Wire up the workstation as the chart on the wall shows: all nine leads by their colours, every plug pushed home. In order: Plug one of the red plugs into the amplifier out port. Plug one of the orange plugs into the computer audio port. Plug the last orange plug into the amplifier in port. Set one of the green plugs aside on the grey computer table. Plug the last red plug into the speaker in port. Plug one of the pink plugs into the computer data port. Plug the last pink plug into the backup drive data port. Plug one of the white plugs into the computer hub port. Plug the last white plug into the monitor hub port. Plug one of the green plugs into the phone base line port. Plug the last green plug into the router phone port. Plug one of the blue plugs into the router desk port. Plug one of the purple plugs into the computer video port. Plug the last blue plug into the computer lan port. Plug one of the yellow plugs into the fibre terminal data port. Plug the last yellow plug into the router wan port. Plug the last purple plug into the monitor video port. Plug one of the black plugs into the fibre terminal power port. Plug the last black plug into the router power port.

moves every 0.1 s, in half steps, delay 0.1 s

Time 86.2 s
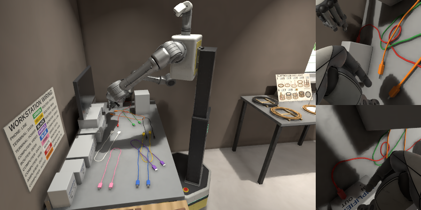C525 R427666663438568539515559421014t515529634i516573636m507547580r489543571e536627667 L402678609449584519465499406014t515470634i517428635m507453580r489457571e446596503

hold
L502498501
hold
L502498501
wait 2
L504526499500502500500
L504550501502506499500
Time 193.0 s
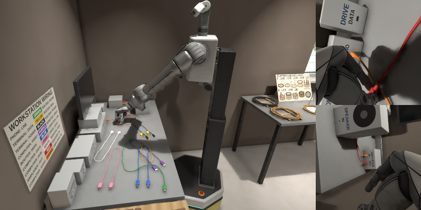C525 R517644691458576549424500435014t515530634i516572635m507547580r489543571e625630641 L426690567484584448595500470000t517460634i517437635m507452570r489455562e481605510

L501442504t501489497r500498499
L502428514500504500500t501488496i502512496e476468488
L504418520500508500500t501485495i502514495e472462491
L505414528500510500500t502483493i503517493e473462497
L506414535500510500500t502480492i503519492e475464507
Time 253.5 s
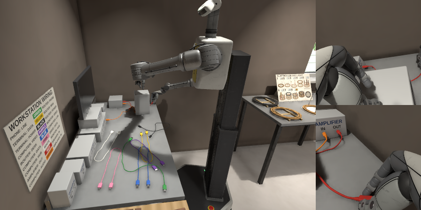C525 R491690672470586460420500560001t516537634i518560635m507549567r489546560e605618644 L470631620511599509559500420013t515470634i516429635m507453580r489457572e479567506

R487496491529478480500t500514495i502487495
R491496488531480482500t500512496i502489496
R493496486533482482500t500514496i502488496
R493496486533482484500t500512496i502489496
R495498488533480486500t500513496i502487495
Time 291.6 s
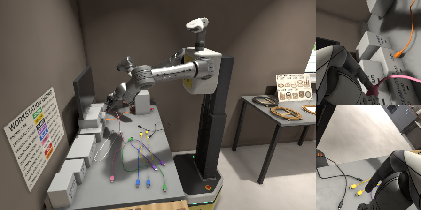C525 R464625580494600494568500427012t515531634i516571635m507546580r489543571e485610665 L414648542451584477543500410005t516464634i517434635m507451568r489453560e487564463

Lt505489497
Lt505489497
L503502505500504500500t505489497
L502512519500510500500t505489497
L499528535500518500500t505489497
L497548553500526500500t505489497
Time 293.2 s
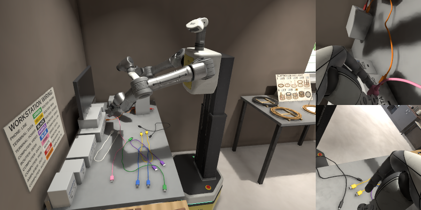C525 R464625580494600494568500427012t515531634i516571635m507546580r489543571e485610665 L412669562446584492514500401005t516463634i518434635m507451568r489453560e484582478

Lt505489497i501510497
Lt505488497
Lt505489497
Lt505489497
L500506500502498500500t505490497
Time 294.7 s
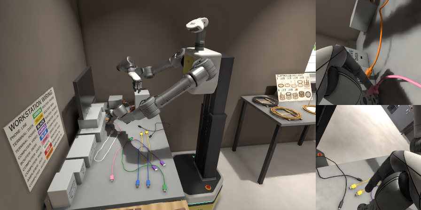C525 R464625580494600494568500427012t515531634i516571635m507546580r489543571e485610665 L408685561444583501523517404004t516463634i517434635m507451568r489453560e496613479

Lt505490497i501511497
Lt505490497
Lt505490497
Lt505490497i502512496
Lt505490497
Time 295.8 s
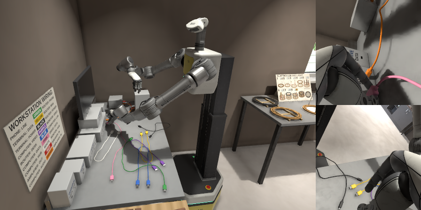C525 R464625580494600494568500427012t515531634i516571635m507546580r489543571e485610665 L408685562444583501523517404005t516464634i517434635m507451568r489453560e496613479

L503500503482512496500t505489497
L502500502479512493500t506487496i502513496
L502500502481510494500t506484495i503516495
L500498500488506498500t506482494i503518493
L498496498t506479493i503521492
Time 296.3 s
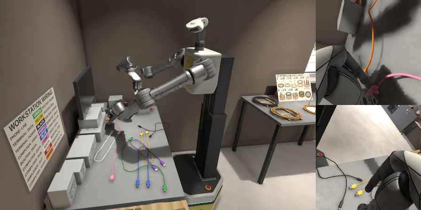C525 R464625581494600494568500427012t515531634i516571635m507546580r489543571e485610664 L407686562446584494514502401005t516464634i517434635m507451568r489453560e488600484

L497496497t506485495i502516494
L495496497t505490497i501511497
L495498497t505490497
L497498497t505489497
L497498497t505487496i502514495
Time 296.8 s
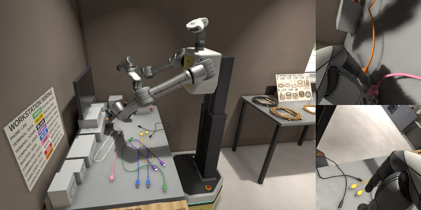C525 R464625580494600494568500427012t515531634i516571635m507546580r489543571e485610665 L406686562446584494514501401005t516464634i517434636m507451568r489453560e487599485

Lt506485495i503517494
Lt506482494i503519493
Lt506480493i504521492
L500498498500500500500t506475491i504525490
L498498498t508465484i507535483
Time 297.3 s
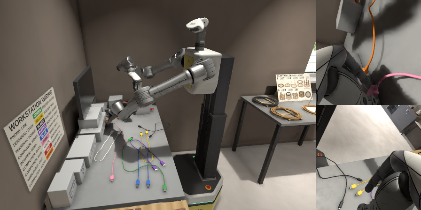C525 R464625580494600494568500427012t515531634i516571635m507546580r489543571e485610664 L406686562446584493514501401005t516463634i517434635m507451568r489453560e487599486

Lt508464483i508536482
L497498497i508536481
L493498496
L489498496
L487498495
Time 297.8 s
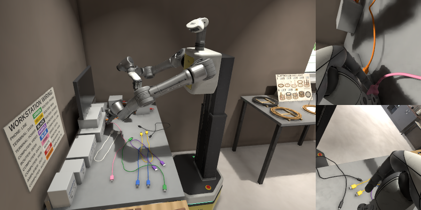C525 R464625580494600494568500427012t515531634i516571635m507546580r489543571e485610664 L405686562447584494514501401004t516463634i517434635m507451568r489453560e486598486

L485498495
L483500494
L483500494t504464483i507537481
Lt504464482
L491500494t504464482
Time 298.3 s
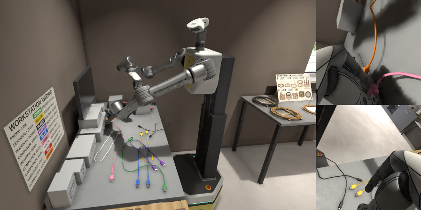C525 R464624580494600494568500427012t515531634i516571635m507546580r489543571e485610664 L405686562447585494514502401004t516463634i517435635m507451568r489453560e486598487

L499500496t504464483
L503498497t504464483
L504498499t504464483
L504498499t504464482
Lt504464482
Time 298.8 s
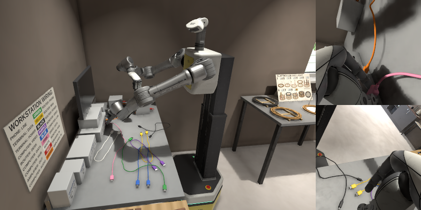C525 R464625580494600494568500426012t515531634i516571635m507546580r489543571e485610664 L404686562446584493514501401004t516463634i518434635m507451568r489453560e486598487

Lt503469486i505532484
Lt502477491i503525490m500500499r499499499
Lt501484495i502518494
Lt501484495r500500499
L503498497t501483494r500501500
Lt502482494
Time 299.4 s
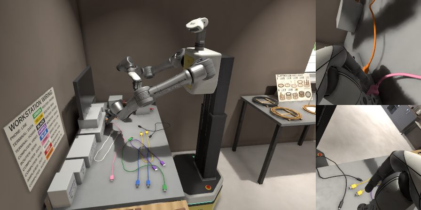C525 R464625580494600494568500427012t515531634i516571635m507546580r489543571e485610665 L405686562446584494514501401005t516464634i517434635m507451567r489452559e487599486

L505498497t502482494m500500501
L505498497t502483494
Lt502479493i504522492r500500501
Lt503475490i505526489
Lt503470487i505531486
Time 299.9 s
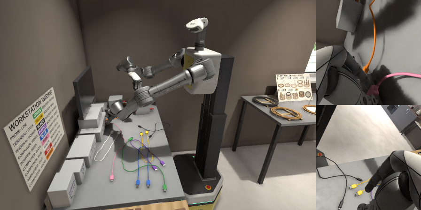C525 R464625580494600494568500426012t515531634i516571635m507546580r489543571e485610665 L405686561446584494514501401005t516464634i517434636m507451568r489453560e487599486

L503498497t504466485i507534483
L501498496t505463482i508537480
L498498498t504464482
L495498497t504464482
L491498496t504464482
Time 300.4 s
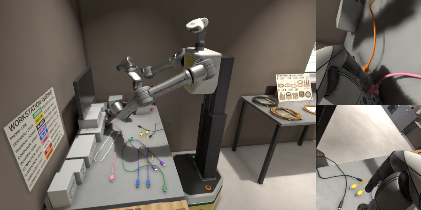C525 R464625580494600494568500427012t515531634i516571635m507546580r489543571e485610665 L404686561446584494514501401004t516463634i517435635m507451568r489453560e487599486

L487498495t504464482
L485498493t504464482
L485498493t504464483
Lt504464483
L489498494t504464482i507536481
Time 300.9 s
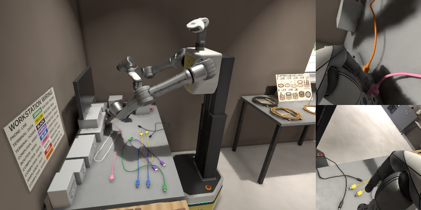C525 R464625580494600494568500427012t515531634i516571635m507546580r489543571e485610664 L404686561447585494513502401004t516463634i517435635m507451568r489453560e486599488

L497498495t504464482
L503498497t504464483
L505498497t505464483
L507498497t505464483
Lt505464483
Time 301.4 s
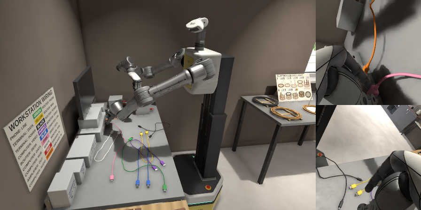C525 R464625580494600494568500427012t515531634i516571635m507546580r489543571e485610664 L404686561446584494514501401004t516463634i517435635m507451568r489453560e486599487

Lt504464483
Lt505464483
Lt505464483
Lt503477491i504523490
Lt500496499i500504499
Lt500501500i499500500
Li499500500
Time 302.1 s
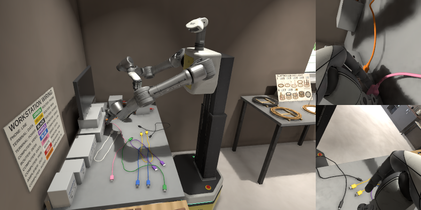C525 R464625580494600494568500427012t515531634i516571635m507546580r489543571e485610665 L404686561446584494514501401005t516464634i518433636m507451568r489453560e487599486

Lt500501500
Li500500499
Lt500504500i500497499
Lt499508500i500493499m500499503r500502504
Lt498508500i499492500m500502507r501503507
Li499496500m500500506r501503507
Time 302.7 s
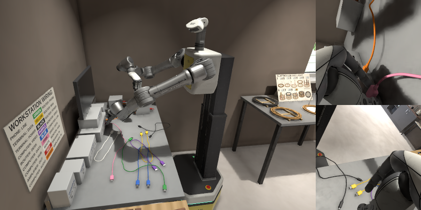C525 R464625580494600494568500427012t515531634i516571635m507546580r489543571e485610665 L405686561446584493514501401015t515470634i517427635m507451570r489455563e487599486

Lm500500506r500501506
Li500501500m500500506r500500504
Lm500501504
Lm499501503
L504492499r500500501
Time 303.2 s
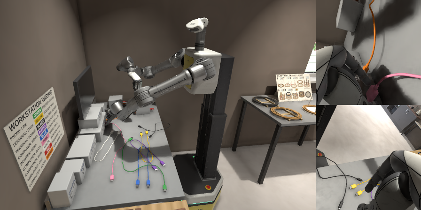C525 R464625580494600494568500427012t515531634i516571635m507546580r489543571e485610665 L404686561446584493514501401019t515474634i516424635m507453579r489457571e487599486

L510480500m500500501
L517460496500498500500
L529434490501494496500
L538416475501488494500
L548412457502480490500e494402443
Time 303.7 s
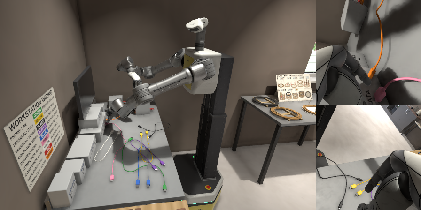C525 R464625580494600494568500427012t515531634i516571635m507546580r489543571e485610665 L408678560447585493516501401019t515474634i517424635m507453580r489457571e485591481

L556424440503474486500e503406439
L564444428503472484500e517428432
L571464417503468484500e528454428
L574480411505466485500e536472426
L576492412508464483500e542486427
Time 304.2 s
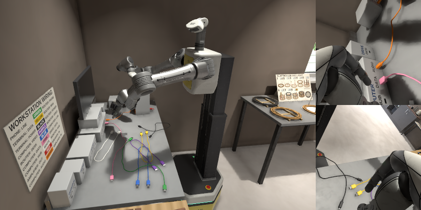C525 R464625580494600494568499427012t515531634i516571635m507546580r489543571e485610665 L424660544459590484539502408019t515474634i516424635m507453580r489457571e489571461

L576498410508464483500e551490423
L576498410508464483500e557494424
L576500410510462484500e562500427
L576502410511462486500e568502431
L576502410511464488500e576500430
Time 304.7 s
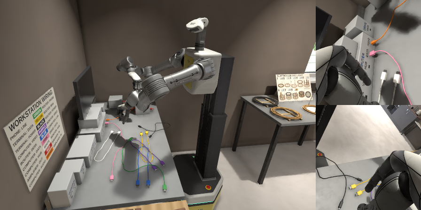C525 R464625580494600494568500427012t515531634i516571635m507546580r489543571e485610664 L445659520478596482568501427019t515474634i516424635m507453580r489457571e505569439

L577500408511466488500e582494434
L579500408511466488500
L576502412510470490500
L570502421510476492500
L560500431507480495500
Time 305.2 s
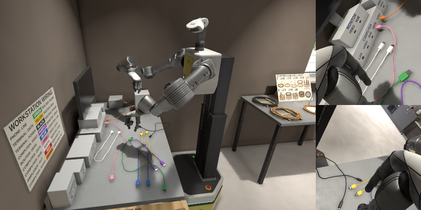C525 R464625580494600494568500427012t515531634i516571635m507546580r489543571e485610664 L468659494494599489588501453019t515474634i516424635m507453580r489457571e534567418

L548500447505486497500
L534500464503490497500
L516500483
hold
hold
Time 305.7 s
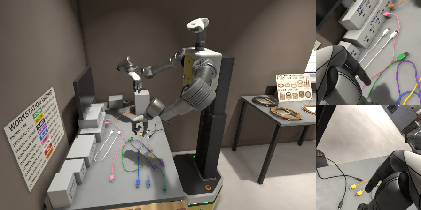C525 R464625580494600494568500426012t515531634i516571635m507546580r489543571e485610664 L477659483497600492593500463019t515474634i516424635m507453580r489457571e545565414

hold
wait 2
L502498502
L501500504
Le489498504
hold
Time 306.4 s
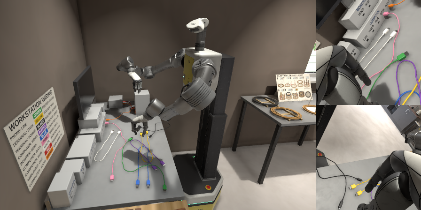C525 R464625580494600494568500427012t515531634i516571635m507546580r489543571e485610664 L477660484497600492593500462019t515474634i516424635m507453580r489457571e544565414

hold
hold
Le509518498
Le524536493
Le530550494
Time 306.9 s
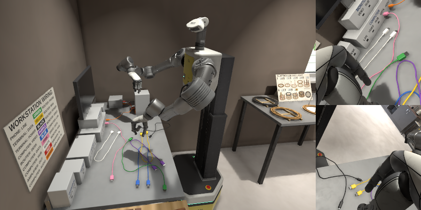C525 R464625580494600494568500427012t515531634i516571635m507546580r489543571e485610664 L477660484497600492593500462019t515474634i516424635m507453580r489457571e545566414

Le532552495
Le531552496
L502498502e533558499
Le532566505
Le531566507
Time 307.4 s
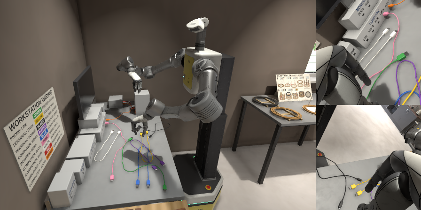C525 R464625580494600494568500427012t515531634i516571635m507546580r489543571e485610664 L477659484497600492593500462019t515474634i516424635m507453580r489457571e554580413

Le533568509
Le534576515
Le534582522
Le535586528
Le533592536
